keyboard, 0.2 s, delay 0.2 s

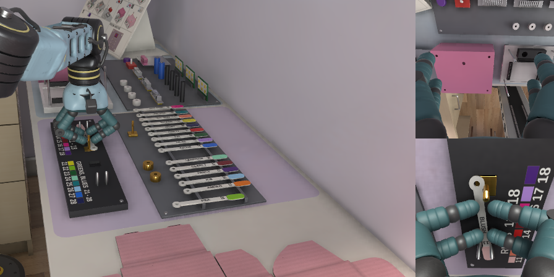R -213 431 843, 1 100 0, -93 1 -38, 7, tips 19 -13 109, 19 11 108, -19 10 108, -19 -9 107. L -259 193 1292, 0 100 0, 38 0 -92, 112, tips 19 66 131, 19 -66 131, -19 -66 131, -19 66 131. Base. Camera 1216, 3 43 90, 100 -8 0

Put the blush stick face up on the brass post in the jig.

R> d3 s1 q4 z2 ring 0 -1 1
